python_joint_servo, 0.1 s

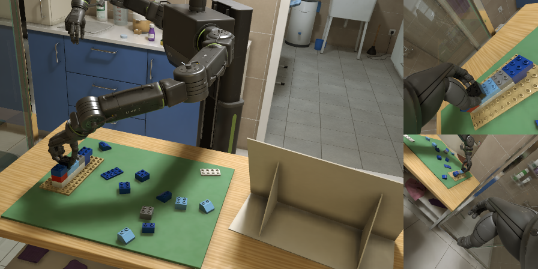R joints 108 77 -91 120 108 -66 -9, 439 -242 267, 0 0 -100, 61 79 0, 53, tips 13 6 104, 20 72 106, 6 72 105, -8 34 55, -18 33 50. L joints 84 47 -97 57 121 -51 -49, 642 318 81, -1 0 -100, -69 72 0, 26, tips 13 -18 105, 20 -57 106, 5 -57 105, -9 -36 47, -18 -35 43. Torso joints 706. Base. Camera 863 1365 742, -48 -74 -47, -86 50 9
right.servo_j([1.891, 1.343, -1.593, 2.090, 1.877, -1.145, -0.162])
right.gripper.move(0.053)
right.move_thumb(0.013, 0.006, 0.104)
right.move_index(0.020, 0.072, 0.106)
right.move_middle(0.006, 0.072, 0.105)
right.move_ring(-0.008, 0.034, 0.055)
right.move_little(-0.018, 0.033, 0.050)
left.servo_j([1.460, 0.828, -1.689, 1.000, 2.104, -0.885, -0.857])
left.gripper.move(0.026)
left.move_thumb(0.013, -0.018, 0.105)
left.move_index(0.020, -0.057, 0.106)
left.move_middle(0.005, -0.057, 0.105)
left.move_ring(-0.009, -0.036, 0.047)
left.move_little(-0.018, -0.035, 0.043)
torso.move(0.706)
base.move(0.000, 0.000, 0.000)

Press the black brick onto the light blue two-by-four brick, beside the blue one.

right.move_little(-0.017, 0.033, 0.050)
left.servo_j([1.444, 0.786, -1.670, 0.912, 2.132, -0.929, -0.905])
left.gripper.move(0.011)
left.move_thumb(0.015, -0.043, 0.097)
left.move_index(0.018, -0.044, 0.102)
left.move_middle(0.004, -0.046, 0.101)
left.move_ring(-0.009, -0.035, 0.048)
left.move_little(-0.018, -0.036, 0.043)
